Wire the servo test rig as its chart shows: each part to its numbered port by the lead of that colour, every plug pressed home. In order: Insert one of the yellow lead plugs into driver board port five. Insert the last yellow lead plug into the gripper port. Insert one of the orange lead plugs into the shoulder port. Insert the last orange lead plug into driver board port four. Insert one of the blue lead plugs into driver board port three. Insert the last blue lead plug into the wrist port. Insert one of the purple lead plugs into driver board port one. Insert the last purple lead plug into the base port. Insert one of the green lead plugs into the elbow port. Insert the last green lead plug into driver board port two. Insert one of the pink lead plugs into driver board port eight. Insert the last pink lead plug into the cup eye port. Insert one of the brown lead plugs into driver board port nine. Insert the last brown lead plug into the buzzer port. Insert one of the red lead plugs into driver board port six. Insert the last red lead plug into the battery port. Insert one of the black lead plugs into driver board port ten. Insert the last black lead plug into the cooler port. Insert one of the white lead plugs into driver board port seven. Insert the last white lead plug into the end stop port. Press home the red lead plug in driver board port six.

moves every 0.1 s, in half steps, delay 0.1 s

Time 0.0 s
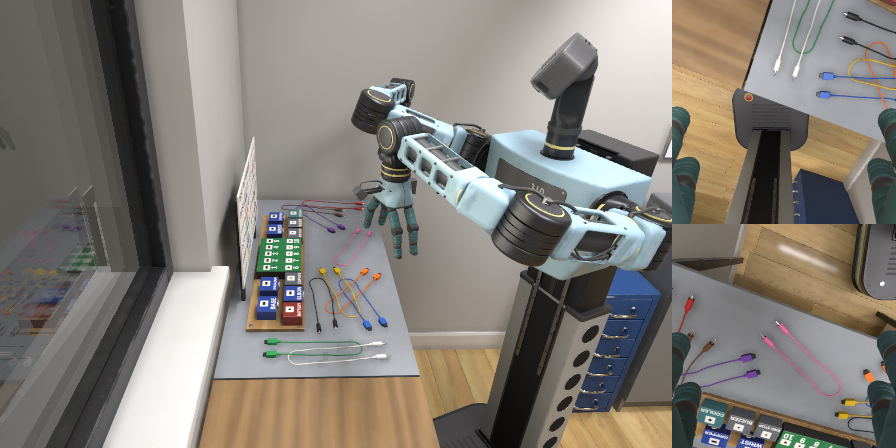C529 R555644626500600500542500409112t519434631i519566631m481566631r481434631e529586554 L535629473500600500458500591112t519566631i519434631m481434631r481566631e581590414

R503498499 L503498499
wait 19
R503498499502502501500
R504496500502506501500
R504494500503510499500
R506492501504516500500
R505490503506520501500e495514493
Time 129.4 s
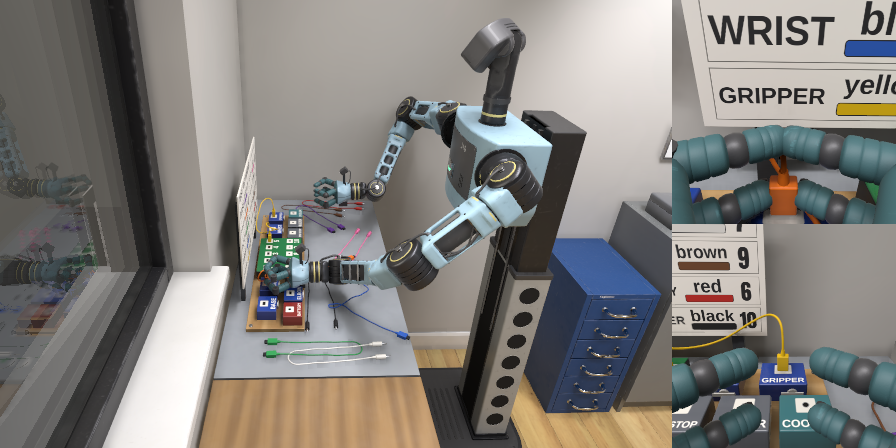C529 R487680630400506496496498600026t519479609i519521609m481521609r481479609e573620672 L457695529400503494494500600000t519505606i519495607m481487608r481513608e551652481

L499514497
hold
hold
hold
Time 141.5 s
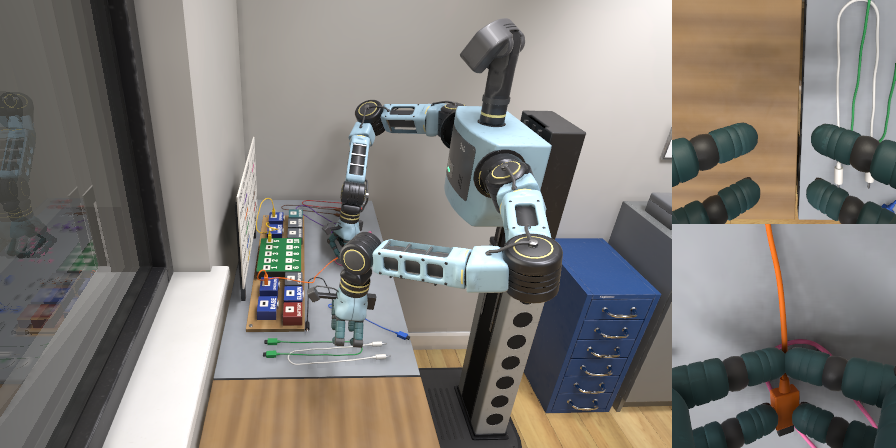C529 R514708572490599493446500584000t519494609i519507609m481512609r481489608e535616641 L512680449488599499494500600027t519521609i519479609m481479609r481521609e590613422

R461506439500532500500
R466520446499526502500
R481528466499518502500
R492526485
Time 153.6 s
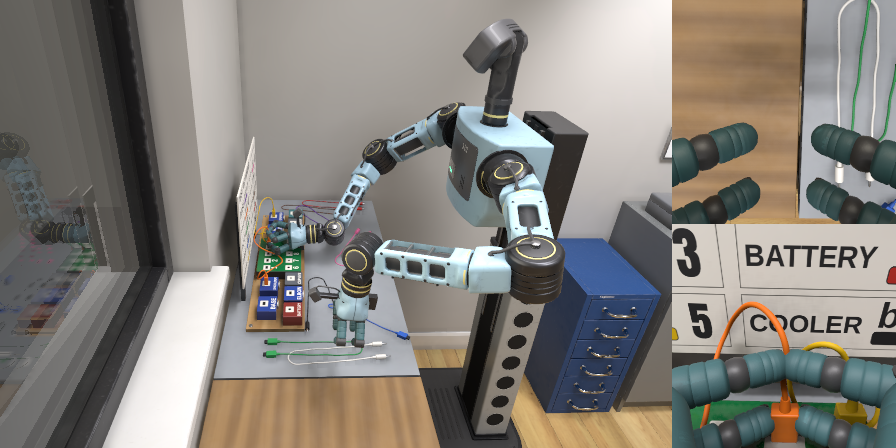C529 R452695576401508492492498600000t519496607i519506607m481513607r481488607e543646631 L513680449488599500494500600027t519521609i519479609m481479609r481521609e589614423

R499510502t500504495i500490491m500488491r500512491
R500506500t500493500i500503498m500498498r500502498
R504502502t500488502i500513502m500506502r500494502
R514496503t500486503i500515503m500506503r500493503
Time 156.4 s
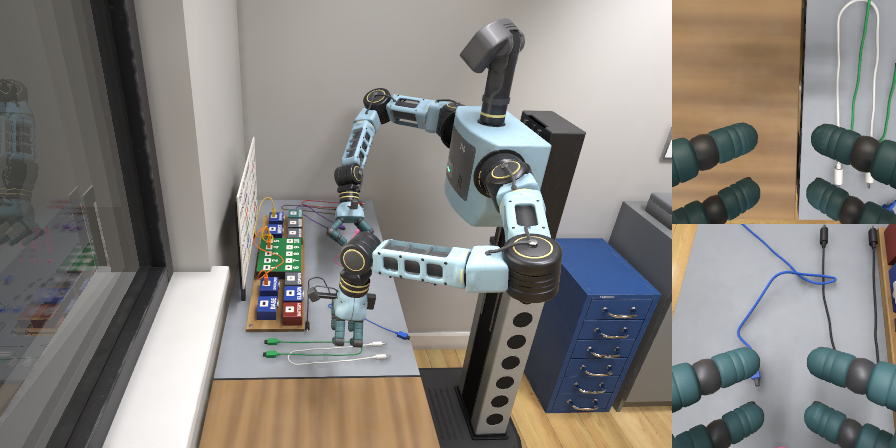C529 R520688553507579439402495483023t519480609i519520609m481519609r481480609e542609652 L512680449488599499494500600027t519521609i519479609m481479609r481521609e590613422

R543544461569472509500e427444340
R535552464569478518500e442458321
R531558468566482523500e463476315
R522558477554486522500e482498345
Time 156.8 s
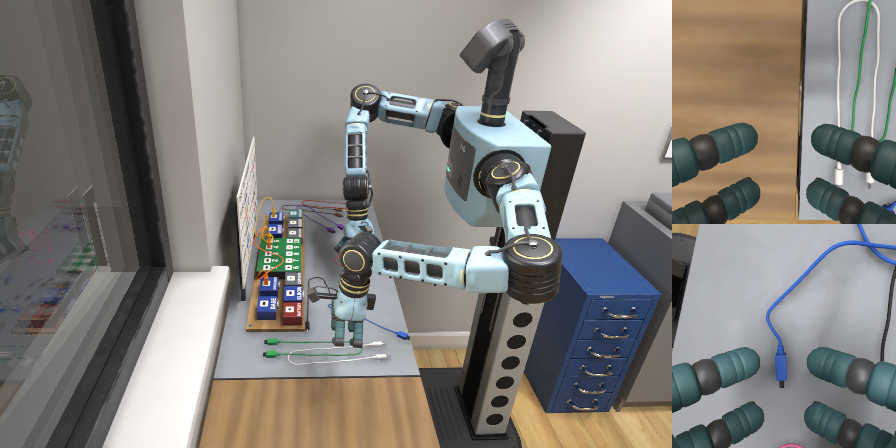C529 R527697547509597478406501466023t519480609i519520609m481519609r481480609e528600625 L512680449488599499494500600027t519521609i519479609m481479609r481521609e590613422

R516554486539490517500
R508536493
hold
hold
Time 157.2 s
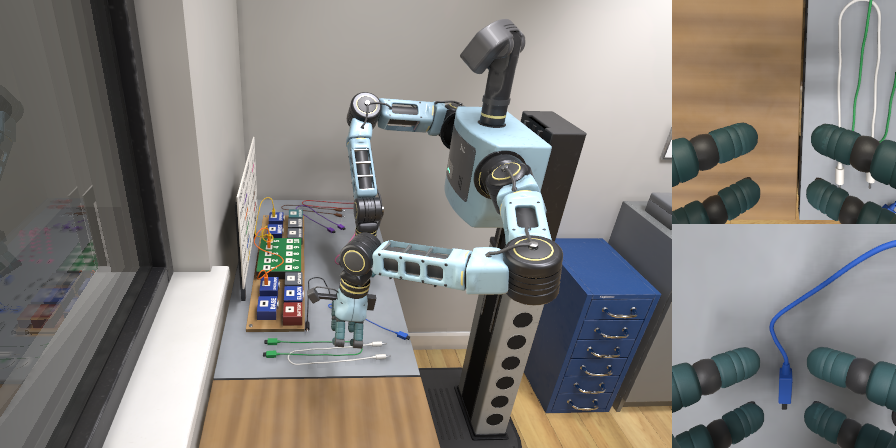C529 R529706544500600500408501461023t519480609i519520609m481519609r481480609e526601603 L512681448488599499494500600027t519521609i519479609m481479609r481521609e590614422

hold
hold
R503514508500504500500
R500530513499510502500e497528510
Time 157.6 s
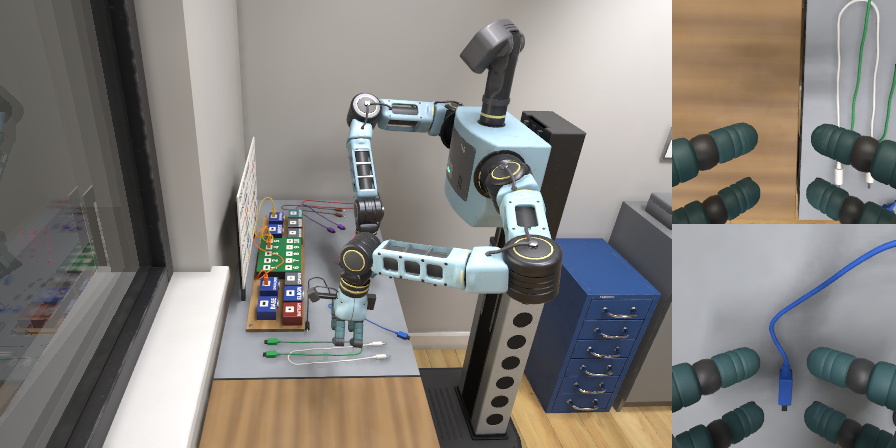C529 R529706544500600500408500461023t519480609i519520609m481519609r481480609e526601602 L512680449488599500494500600027t519521609i519479609m481479609r481521609e590614422

R500536513e497538510
R502532510e497538510
R504522506
R507512503
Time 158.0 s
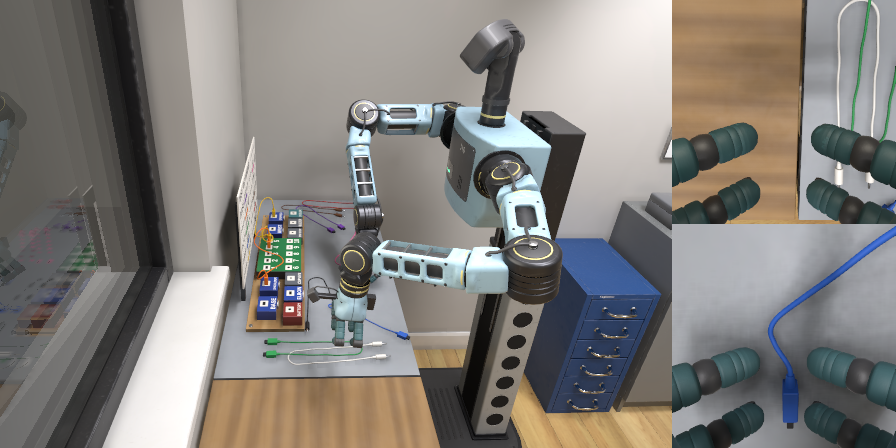C529 R529713546500600500406500465023t519480609i519520609m481519609r481480609e526608604 L512681449488599499494500600027t519521609i519479609m481479609r481521609e590614422

R513504506
R519500507500500500500
R522500510e500504509
R522498510e500512509
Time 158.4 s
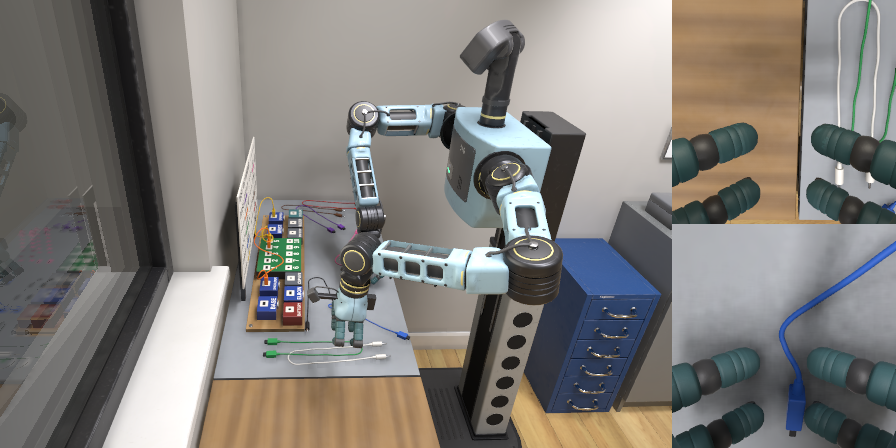C529 R531713547499600500406500465023t519480609i519520609m481519609r481480609e526608604 L512680448488599500494500600027t519521609i519479609m481479609r481521609e590614422

R514492507e500512513
R505484503e500508513
R495474497
R488472497
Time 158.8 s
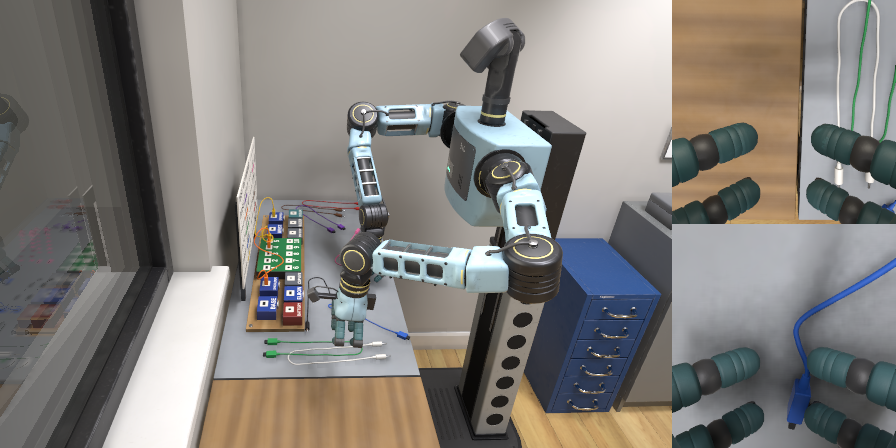C529 R533712548500600500406500465023t519480609i519520609m481519609r481480609e526609607 L512680449488599500494500600027t519521609i519479609m481479609r481521609e590613422

R490478497
hold
hold
hold
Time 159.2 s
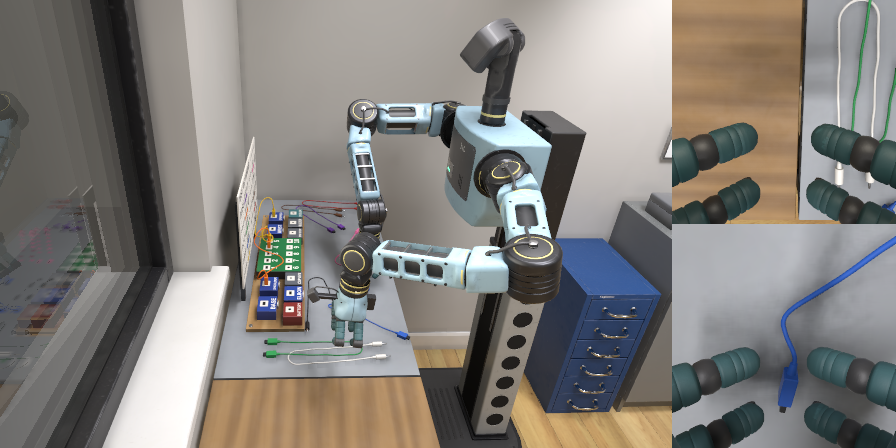C529 R531709547500600500406500465023t519480609i519520609m481519609r481480609e526607608 L512681449488599500494500600027t519521609i519479609m481479609r481521609e590613422

R497502501500512500500
R491506500500524500500
R489510499500534500500
R489512499500534500500
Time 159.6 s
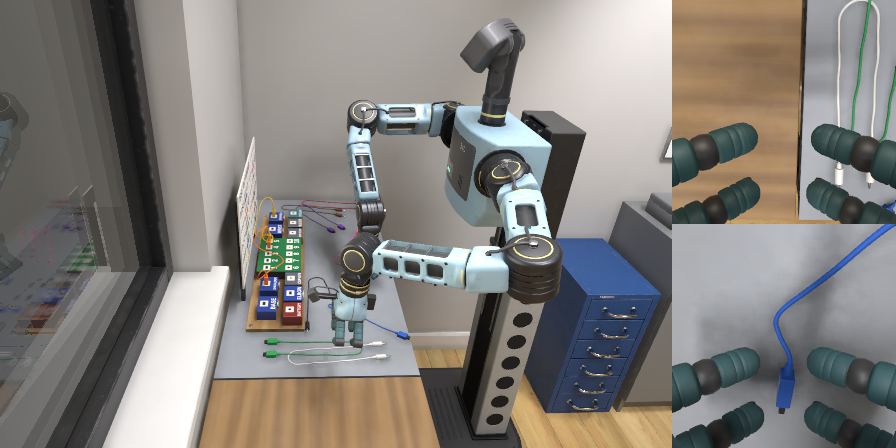C529 R530709547500600500404500473023t519480609i519520609m481519609r481480609e526608608 L512680449488599500494500600027t519521609i519479609m481479609r481521609e590613422

R494516499500522500500
R497520501
R497516501
R496512500
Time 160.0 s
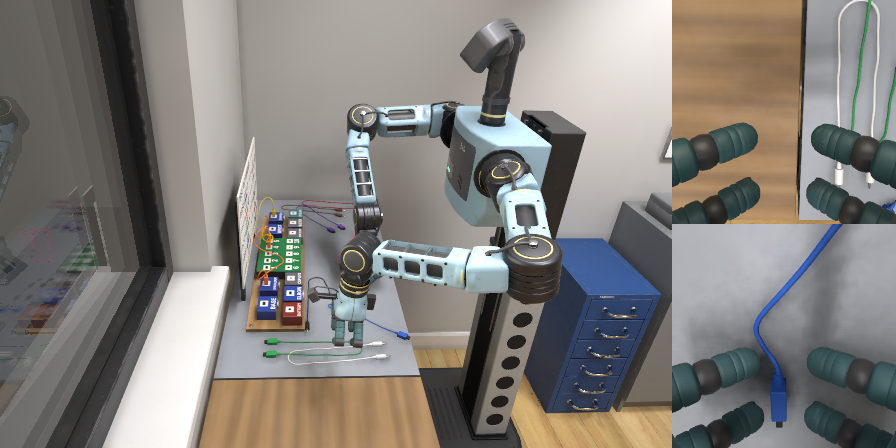C529 R529712546500600501401500486023t519480609i519520609m481519609r481480609e526611607 L512680449488599500494500600027t519521609i519479609m481479609r481521609e590613422

R491504500
R485502499
R480498499
R482498500
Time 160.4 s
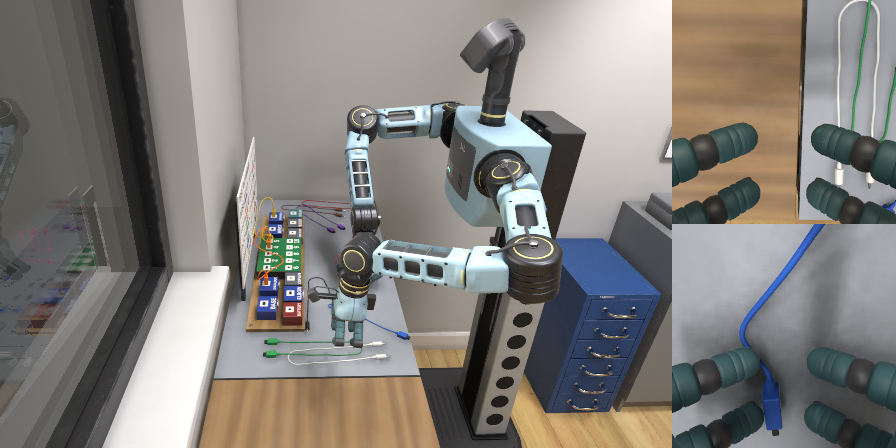C529 R526713546500600501401500485023t519480609i519520609m481519609r481480609e526612607 L512680449488599499494500600027t519521609i519479609m481479609r481521609e590613422

R488492501
R497484501
R508474502
R516470503
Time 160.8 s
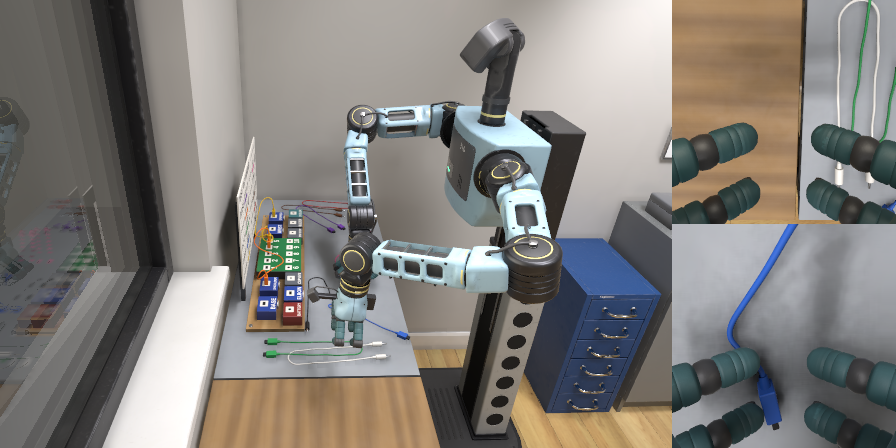C529 R524712546500600500401500485023t519480609i519520609m481519609r481480609e526611607 L512681449488599500494500600027t519521609i519479609m481479609r481521609e590613422

R513478504500502500500
hold
hold
hold
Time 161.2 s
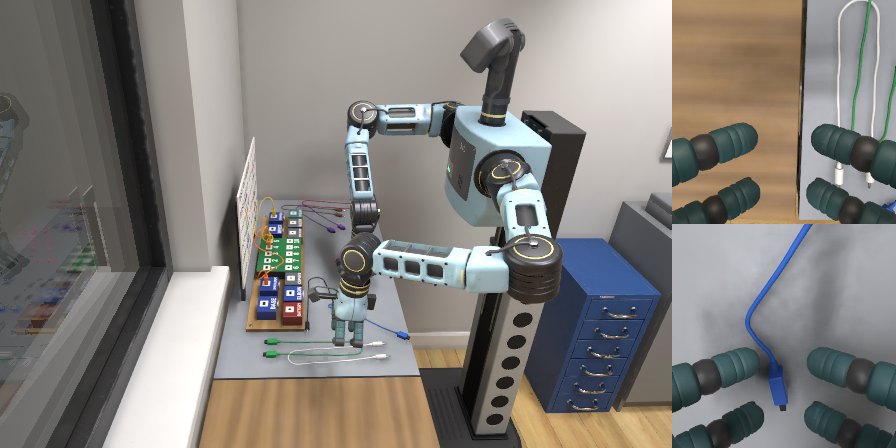C529 R526708546500600500401500486023t519480609i519520609m481519609r481480609e526609608 L512680449488599500494500600027t519521609i519479609m481479609r481521609e590613422

R506504501500490500500
R508508502500482500500
R508510502500474500500
R506512501500476500500
R506516501497482501500
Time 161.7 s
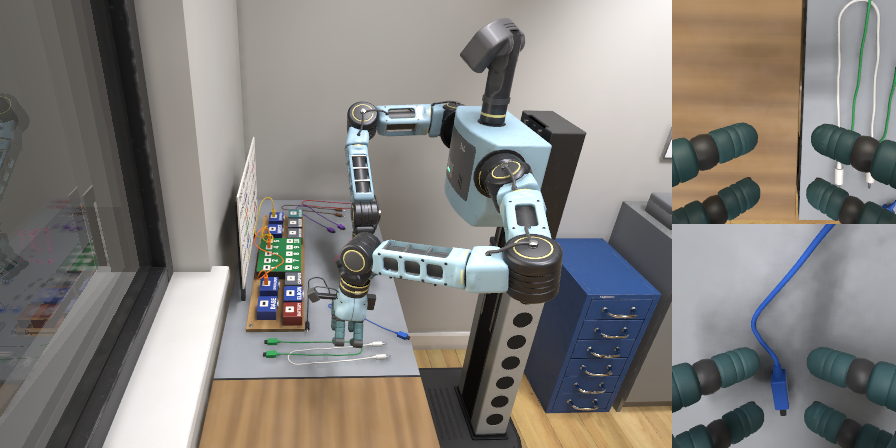C529 R527710546500600501403500477023t519480609i519520609m481519609r481480609e526609608 L512680449488599500494500600027t519521609i519479609m481479609r481521609e590613422

R504520502
R499518502
R496512500500500500500
R490504497
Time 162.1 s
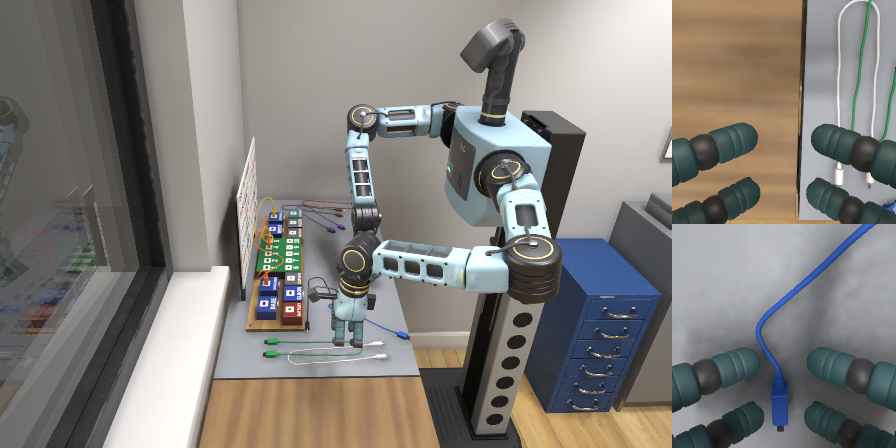C529 R527713546500600500405500470023t519480609i519520609m481519609r481480609e526611607 L512680449488599499494500600027t519521609i519479609m481479609r481521609e590613422

R485500495
R482498496
R482498496
R489492499
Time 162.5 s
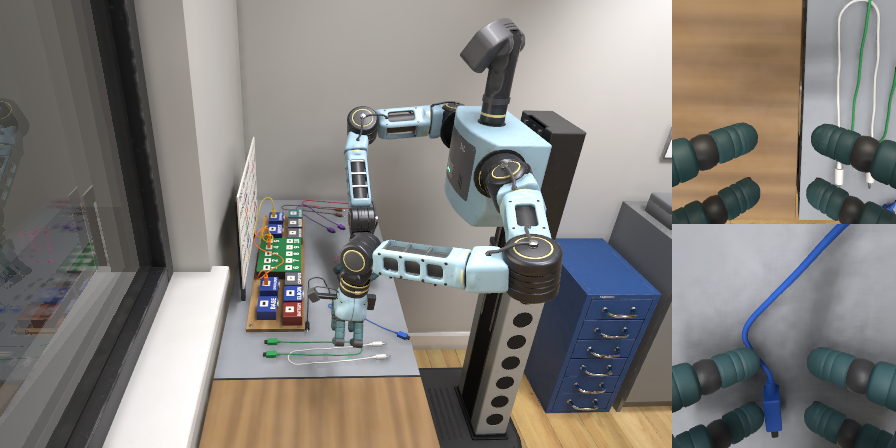C529 R525714545500600500405500470023t519480609i519520609m481519609r481480609e526612606 L512681449488599500494500600027t519521609i519479609m481479609r481521609e590613422

R497484501
R509474504
R515470505
R514478507
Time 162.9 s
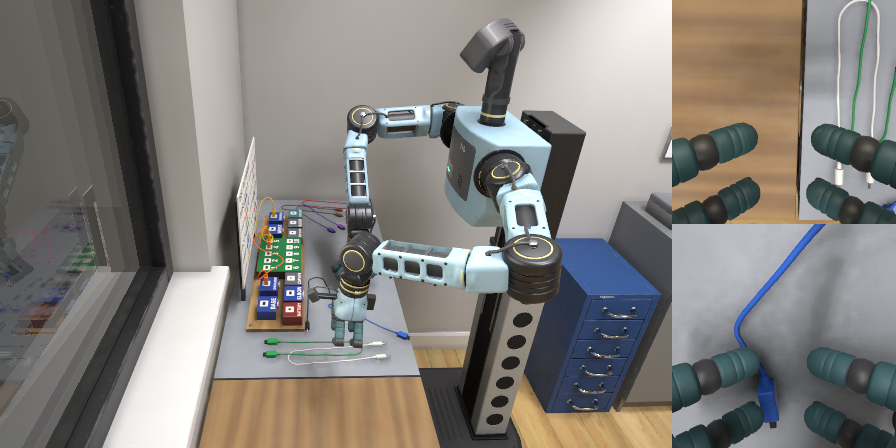C529 R523711545500600500405500470023t519480609i519520609m481519609r481480609e526611607 L512681449488599500494500600027t519521609i519479609m481479609r481521609e590613422

hold
hold
hold
R510508503500486500500
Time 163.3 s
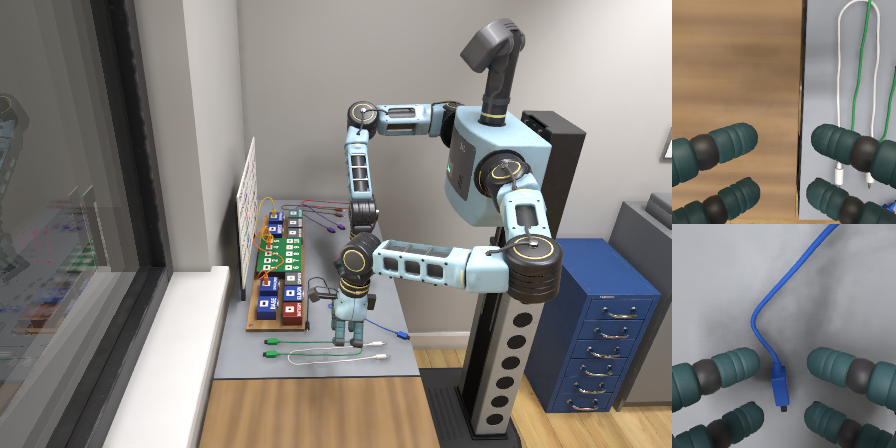C529 R525709545500600500405500470023t519480609i519520609m481519609r481480609e526609608 L512680449488599500494500600027t519521609i519479609m481479609r481521609e590613422

R515514505500474500500
R515522505500476500500
R509524504
R507518503
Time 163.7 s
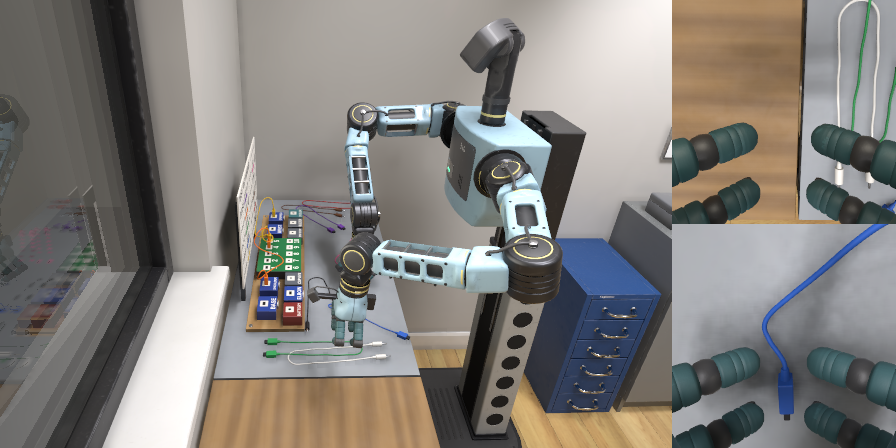C529 R527711546500600500408500460023t519480609i519520609m481519609r481480609e526610607 L512680449488599500494500600027t519521609i519479609m481479609r481521609e590613422

R507512503
R513504506
R517500511
R521498512
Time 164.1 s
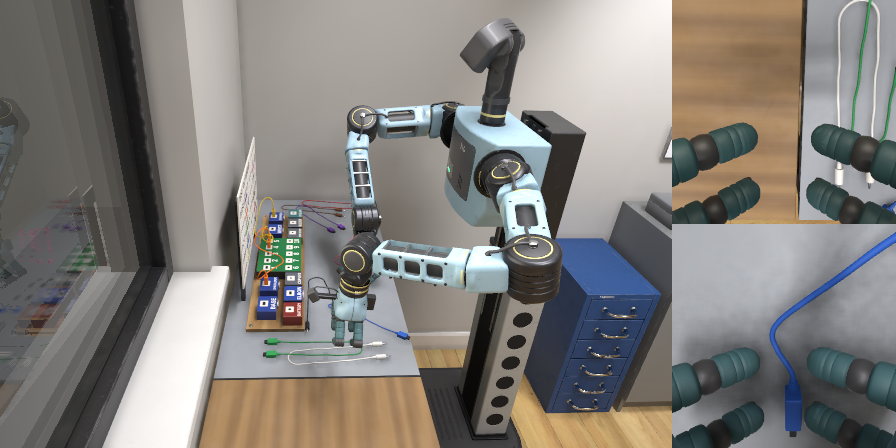C529 R528714546500600500409500458023t519480609i519520609m481519609r481480609e526612607 L512681449488599500494500600027t519521609i519479609m481479609r481521609e590613422

R520498510
R514492507e499488497
R505484503
R496476500
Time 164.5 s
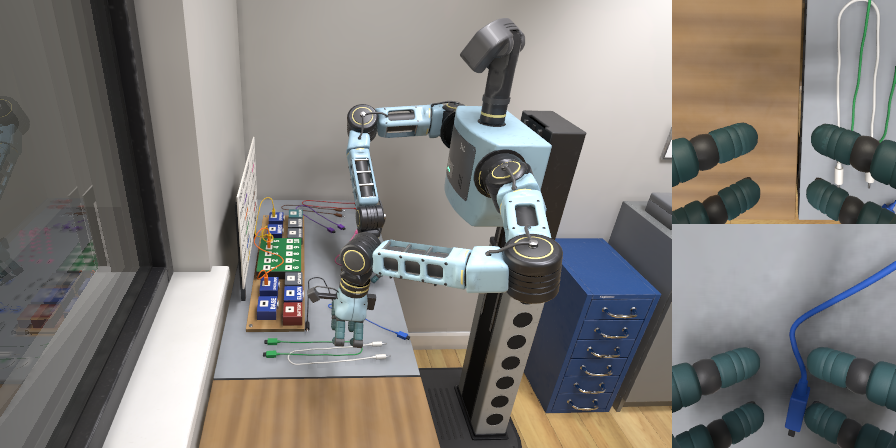C529 R531713548500600500409500458023t519480609i519520609m481519609r481480609e526611608 L512681449488599499494500600027t519521609i519479609m481479609r481521609e590613422

R488472497
R490478497
hold
hold
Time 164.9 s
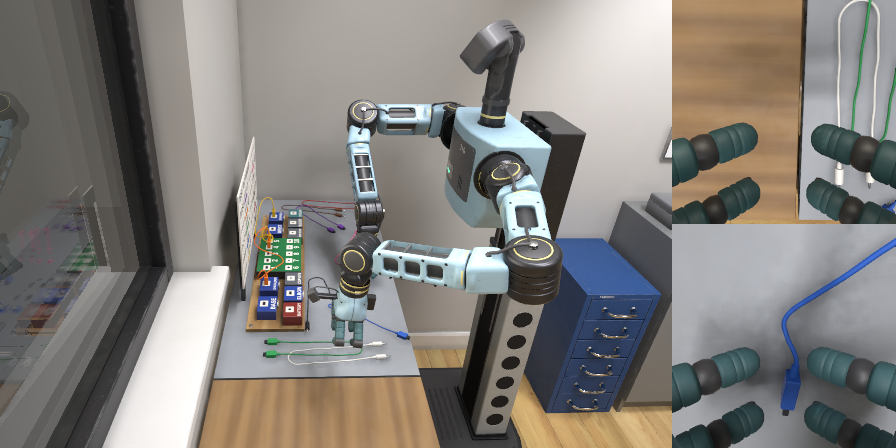C529 R529709547500600500409500458023t519480609i519520609m481519609r481480609e526608608 L512680449488599499494500600027t519521609i519479609m481479609r481521609e590614422

hold
R510504503500510500500
R520506505500520500500
R526508506500528500500
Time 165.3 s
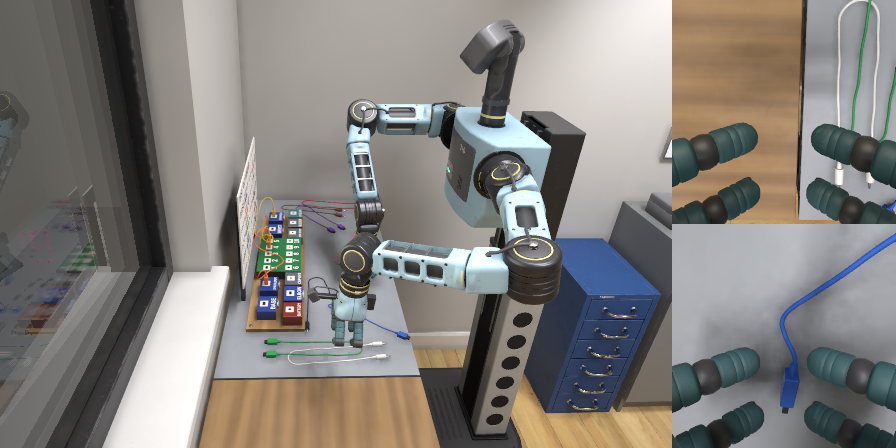C529 R530709547500600500408500461023t519480609i519520609m481519609r481480609e526607608 L512681449488599500494500600027t519521609i519479609m481479609r481521609e590614422

R525510508500528500500
R517510506500520500500
R509510504
R504508502
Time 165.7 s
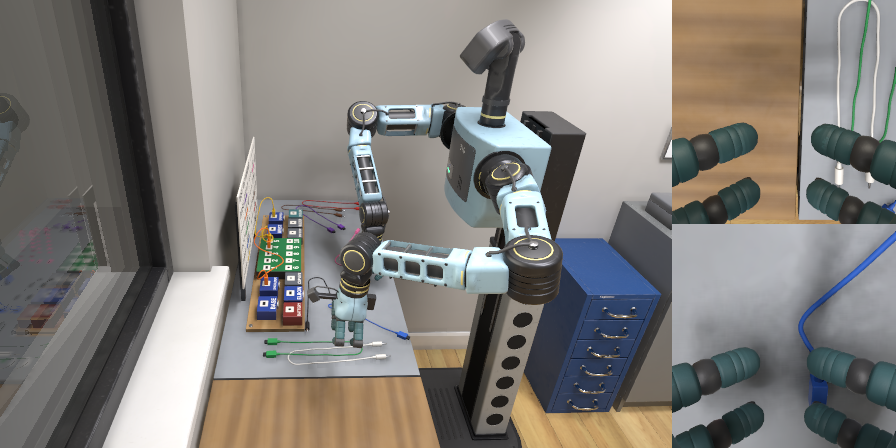C529 R534711548500600500403500475023t519480609i519520609m481519609r481480609e526609608 L512680449488599500494500600027t519521609i519479609m481479609r481521609e590614422

R502506501
hold
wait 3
R503502504
R505502503
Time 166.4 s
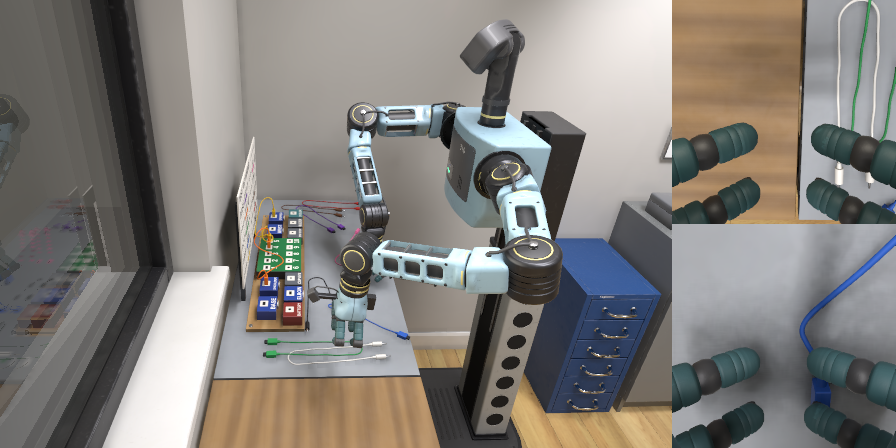C529 R534712548500600500403500476023t519480609i519520609m481519609r481480609e526610608 L512680449488599500494500600027t519521609i519479609m481479609r481521609e590614422

R511502505
R513502504
R515502505
R513504504
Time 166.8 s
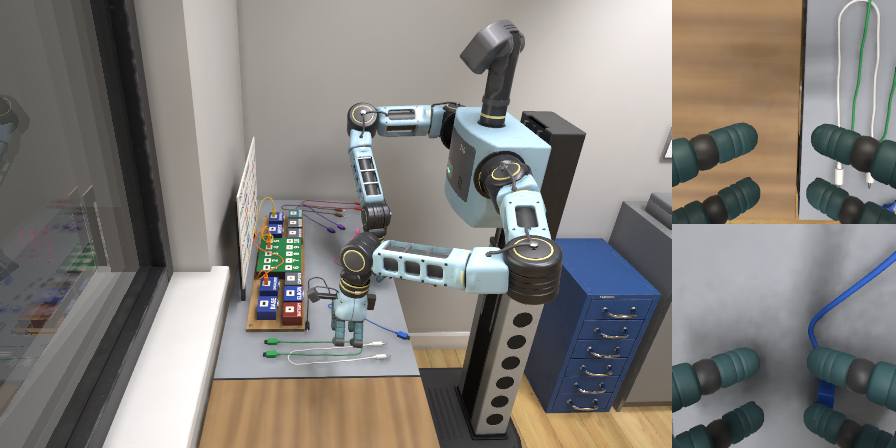C529 R535712548500600500403500476023t519480609i519520609m481519609r481480609e526610608 L512680449488599500494500600027t519521609i519479609m481479609r481521609e590614422

R513504504
R513504504
R512504503
hold
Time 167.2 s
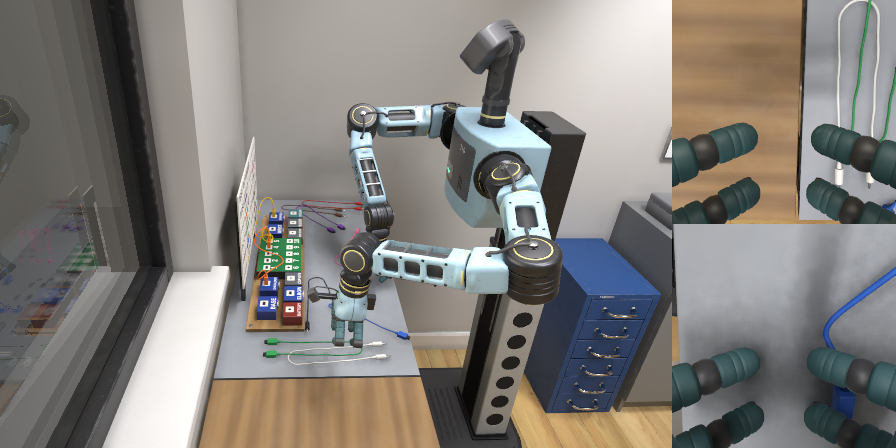C529 R537713549500600500403500476023t519480609i519520609m481519609r481480609e526610608 L512681449488599500494500600027t519521609i519479609m481479609r481521609e590614422

hold
hold
R501492503
R499486502
R489484499
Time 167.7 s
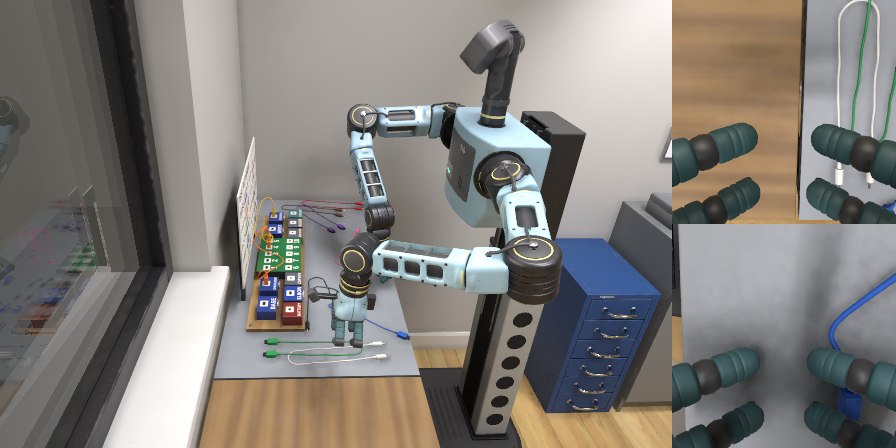C529 R538713549500600500403500476023t519480609i519520609m481519609r481480609e526610608 L512681449488599500494500600027t519521609i519479609m481479609r481521609e590614422

R482488496
R478494496
R479500497
R487504498
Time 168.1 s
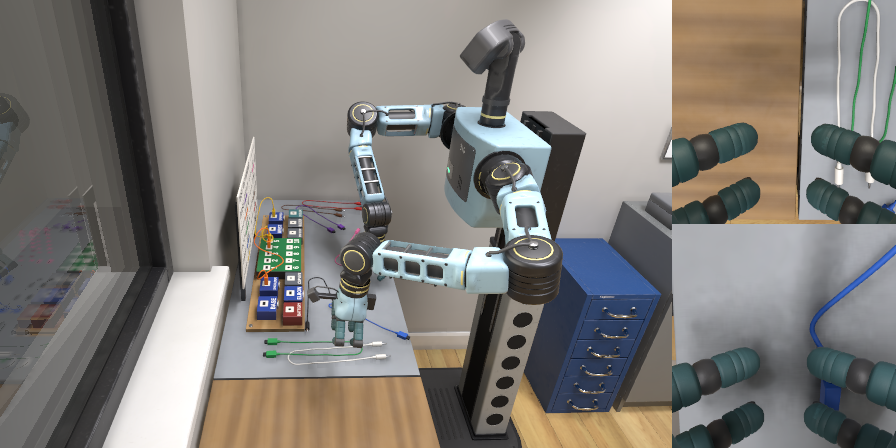C529 R535711548500600500403500476023t519480609i519520609m481519609r481480609e526609608 L512680449488599499494500600027t519521609i519479609m481479609r481521609e590614422

R496508500
hold
R503504504
R507502503
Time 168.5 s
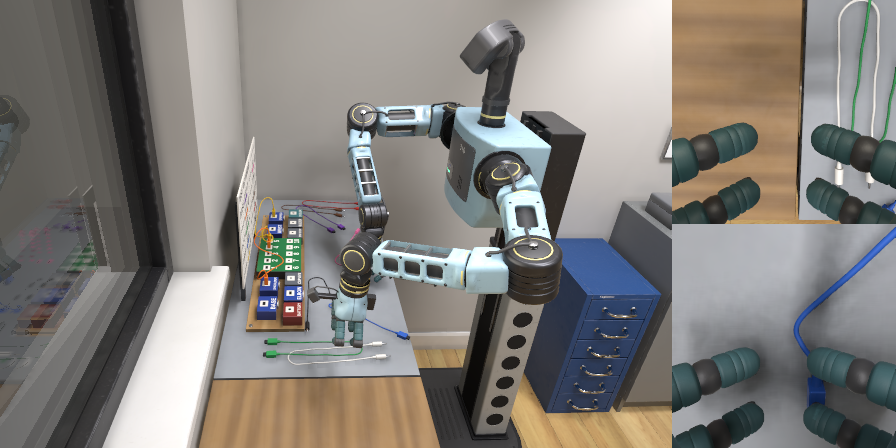C529 R533712548500600500403500476023t519480609i519520609m481519608r481480609e526610608 L512680449488599500494500600027t519521609i519479609m481479609r481521609e590614422

R511502505
R513502504m500502502
R513504504
hold
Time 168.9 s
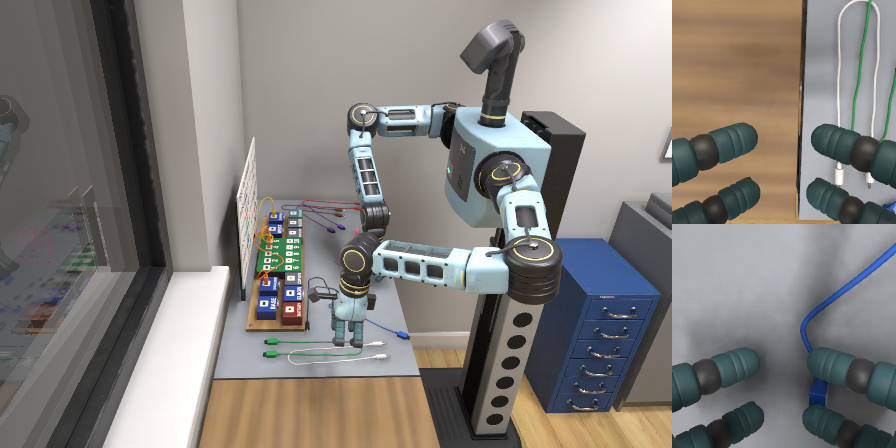C529 R534712548500600500403500476023t519480609i519520609m481518608r481480609e526610608 L512681449488599500494500600027t519521609i519479609m481479609r481521609e590614422

R505502503m500502502
hold
hold
Rm500503502
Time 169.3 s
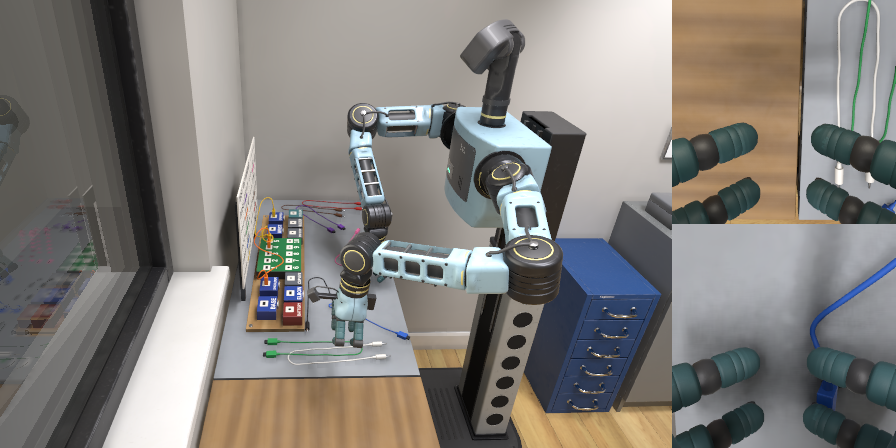C529 R536712548500600500403500476023t519480609i519520609m481519609r481480609e526610608 L512680449488599500494500600027t519521609i519479609m481479609r481521609e590614422

hold
R505502503
R509502504
R511504505
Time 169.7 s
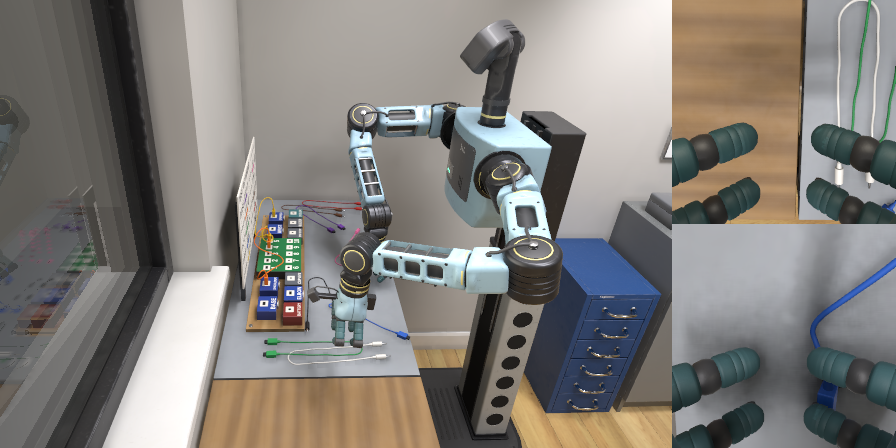C529 R536712548500600500403500476023t519480609i519520609m481519609r481480609e526610608 L512680449488599500494500600027t519521609i519479609m481479609r481521609e590614422

R509504504
R510504503
R510506503m500502502
R510506503m500502502
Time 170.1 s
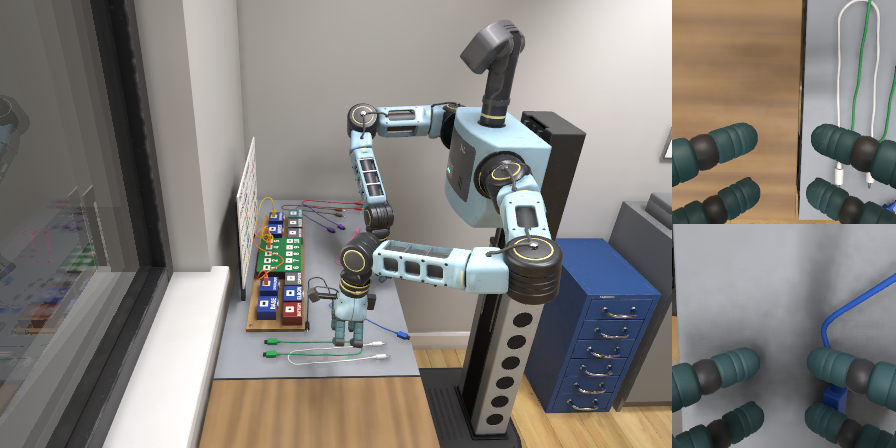C529 R537713549500600500403500476023t519480609i519520609m481520609r481480609e526611608 L512680449488599500494500600027t519521609i519479609m481479609r481521609e590614422

R509506504
R507506503
R505506504
R503506504m500501501
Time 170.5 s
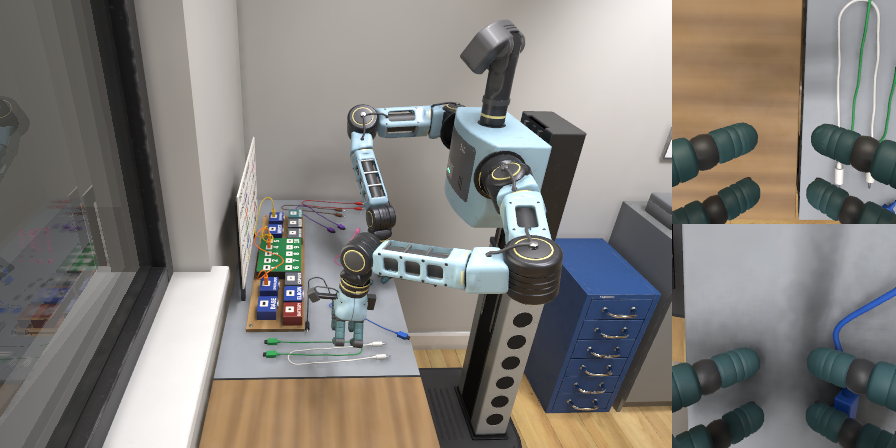C529 R539714549500600500403500476023t519480609i519520609m481520610r481480609e526611607 L512680449488599500494500600027t519521609i519479609m481479609r481521609e590614422

hold
hold
hold
R501496503t500503500i500498500m500499501r500503500
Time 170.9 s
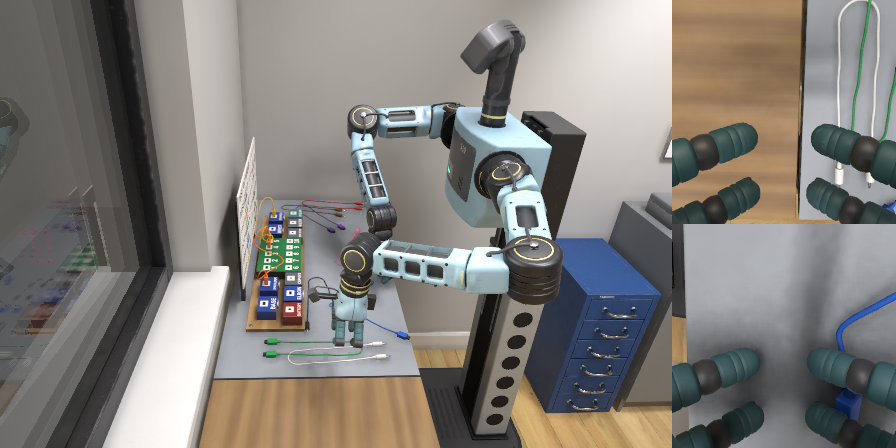C529 R539714549499600500403500476023t519480609i519520609m481520609r481480609e526611607 L512680449488599500494500600027t519521609i519479609m481479609r481521609e590614422

R499490502t500505500i500495501m500495501r500505500
R497482501t500505500i500495500m500495500r500505500
R490476497t500501500i500499500m500499499r500501500
R464478487t500504498i500495497m500495497r500506497
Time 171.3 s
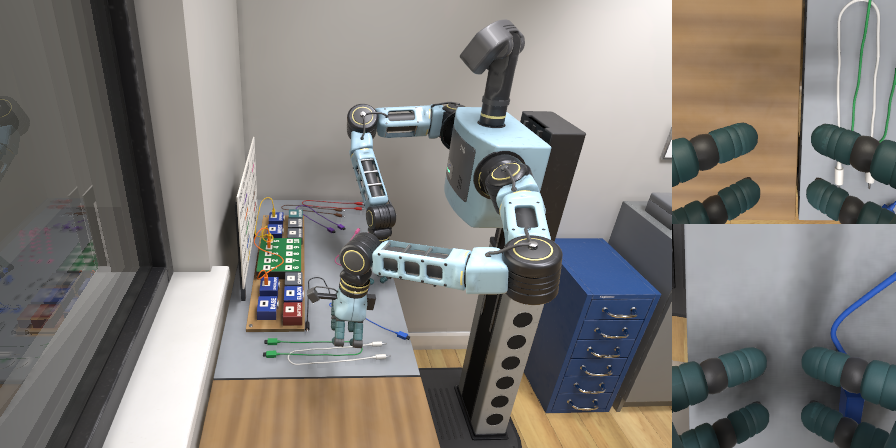C529 R538713549500600500403500476016t519484609i519516609m481517610r481484609e526610608 L512681449488599500494500600027t519521609i519479609m481479609r481521609e590614422

R436484476t500501500i500499500m500499500r500501500
R432492476t500503499i500496498m500495498r500504498
R448496484t500500501i500500501m500499501r500499501
R470502494
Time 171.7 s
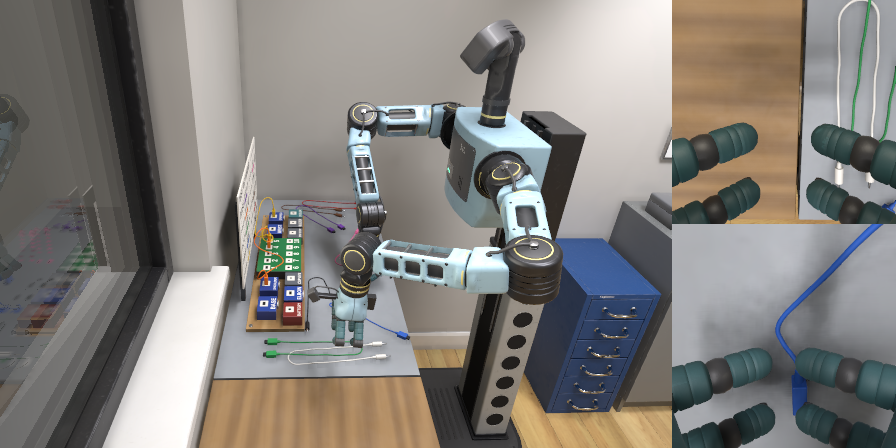C529 R529710546501600500403501476011t519487609i519514608m481514608r481487608e526610607 L512680449488599499494500600027t519521609i519479609m481479609r481521609e590614422

R483504498m500501501
hold
hold
hold
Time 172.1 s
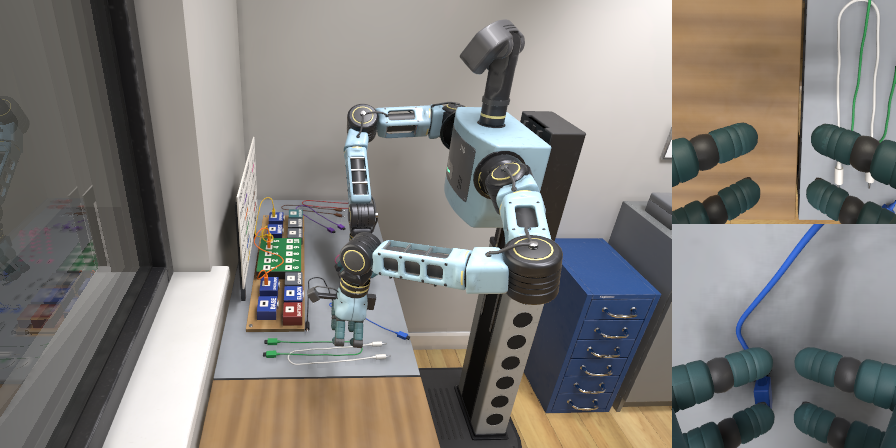C529 R525710545501600500403501476011t519487609i519513609m481513609r481486609e526611607 L512680449488599499494500600027t519521609i519479609m481479609r481521609e590614422

R502504501
R504510500
R504512500
R504512502
hold
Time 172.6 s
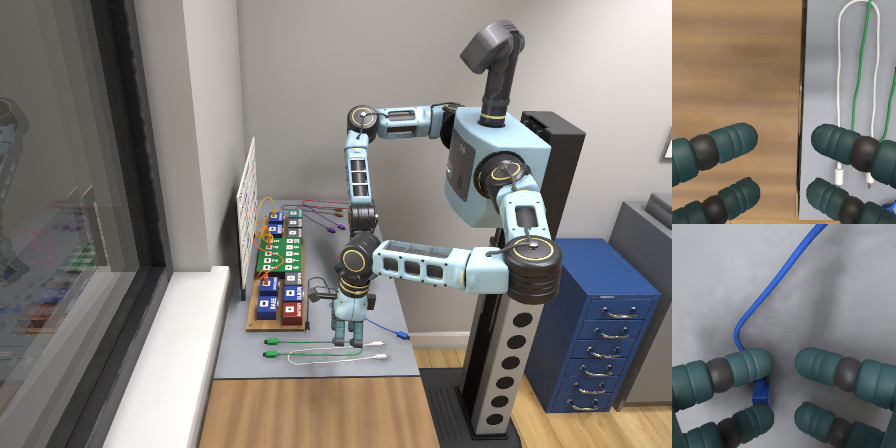C529 R525712544500600500403500476011t519487609i519513609m481514609r481486609e526612606 L512680449488599499494500600027t519521609i519479609m481479609r481521609e590614422

R503506504
R507504503r500498503
R513504506
R517504506r500496504
